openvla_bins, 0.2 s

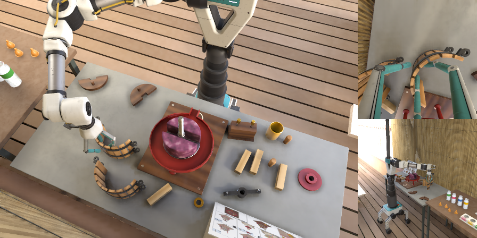R -316 110 1072, 2 48 88, 56 -73 39, 39, tips 0 -26 200, 23 13 199, -22 13 200. Base. Camera 1091, -2 -48 -88

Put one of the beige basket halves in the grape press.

128 128 128 128 128 128 43 128 132 128 125 127 128 132 126 128 128 128 128
